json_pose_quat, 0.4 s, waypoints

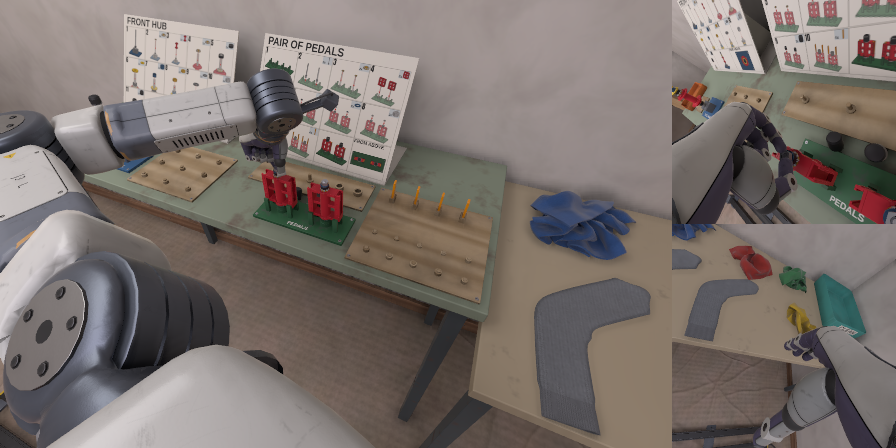R 425 -441 254, 0 0 -100, 100 0 0, 96, tips 15 -12 123, 21 106 124, 4 106 125, -13 107 122, -28 104 102. L 392 559 115, 0 -1 -100, -24 -97 1, 1, tips 18 -35 107, 18 -58 108, 7 -44 66, -9 -40 59, -21 -40 53. Base. Head 47 46. Camera 104 59 534, 47 51 -72, 74 -68 0
{"right": {"position": [0.425, -0.441, 0.254], "rotation": [0.000, -0.707, -0.707, -0.001], "gripper": 0.096, "thumb": [0.015, -0.012, 0.123], "index": [0.021, 0.106, 0.124], "middle": [0.004, 0.106, 0.125], "ring": [-0.013, 0.107, 0.122], "little": [-0.028, 0.104, 0.102]}, "left": {"position": [0.392, 0.559, 0.115], "rotation": [0.006, 0.993, -0.120, -0.001], "gripper": 0.001, "thumb": [0.018, -0.035, 0.107], "index": [0.018, -0.058, 0.108], "middle": [0.007, -0.044, 0.066], "ring": [-0.009, -0.040, 0.059], "little": [-0.021, -0.040, 0.053]}, "base": [0.000, 0.000, 0.000], "head": [0.828, 0.800]}

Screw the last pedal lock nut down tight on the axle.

{"right": {"position": [0.425, -0.440, 0.254], "rotation": [0.000, -0.707, -0.707, 0.000]}, "left": {"position": [0.394, 0.560, 0.112], "rotation": [0.002, 0.852, -0.523, -0.002], "gripper": 0.000, "thumb": [0.023, -0.065, 0.082], "index": [0.026, -0.028, 0.082], "middle": [0.007, -0.045, 0.062], "ring": [-0.010, -0.042, 0.057], "little": [-0.021, -0.041, 0.052]}}
